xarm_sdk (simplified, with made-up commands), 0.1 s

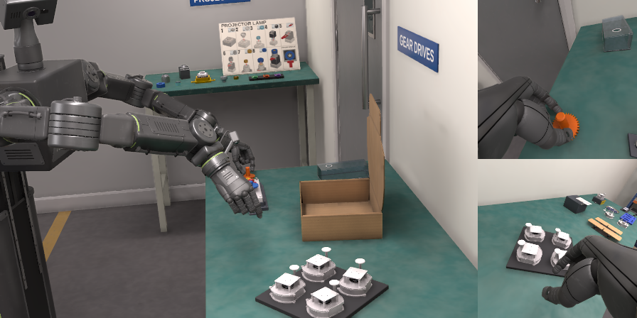R 623 -197 142, 32 22 -92, 59 -81 1, 12, tips 13 22 105, 13 57 106, 6 36 62, -8 34 55, -18 33 50. L 505 384 23, 32 -25 -92, -62 -78 0, 14, tips 13 -21 105, 13 -58 106, 5 -37 62, -8 -34 55, -18 -33 50. Base. Camera 853 -1475 708, -19 93 -32, 98 17 -7
right.set_servo_cartesian([622.8, -197.5, 141.8, 179.3, -22.9, 36.7])
right.set_gripper_position(128)
right.move_thumb(12.6, 21.9, 104.6)
right.move_index(13.0, 57.1, 105.6)
right.move_middle(5.6, 36.2, 62.1)
right.move_ring(-8.2, 34.0, 55.4)
right.move_little(-17.7, 32.7, 49.9)
left.set_servo_cartesian([505.0, 384.1, 23.4, -179.9, -23.7, -38.6])
left.set_gripper_position(144)
left.move_thumb(12.7, -20.9, 104.6)
left.move_index(13.0, -57.8, 105.7)
left.move_middle(5.5, -36.6, 62.2)
left.move_ring(-8.1, -34.3, 55.1)
left.move_little(-18.1, -32.7, 49.6)
base.move(0.0, 0.0, 0.0)

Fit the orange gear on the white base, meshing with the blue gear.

right.set_servo_cartesian([622.9, -197.5, 141.7, 179.3, -22.9, 36.7])
right.set_gripper_position(130)
right.move_thumb(12.8, 22.4, 104.7)
right.move_index(13.0, 57.3, 105.5)
right.move_middle(5.5, 36.8, 61.5)
right.move_ring(-8.6, 34.0, 54.9)
right.move_little(-17.4, 32.6, 49.9)
left.set_servo_cartesian([504.6, 384.3, 20.0, -180.0, -23.8, -38.5])
left.move_thumb(12.9, -20.4, 104.6)
left.move_index(12.9, -57.7, 105.6)
left.move_middle(4.7, -36.7, 62.5)
left.move_ring(-8.1, -34.3, 55.3)
left.move_little(-17.8, -32.8, 49.1)
